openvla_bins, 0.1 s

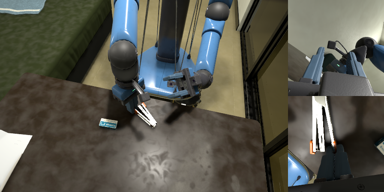R -40 40 696, 6 66 75, -69 57 -45, 6. L 82 -28 612, -64 16 -75, -27 -96 2, 44. Camera 1335, 2 -60 -80

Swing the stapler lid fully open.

128 126 126 128 128 128 0 128 128 128 128 128 128 119
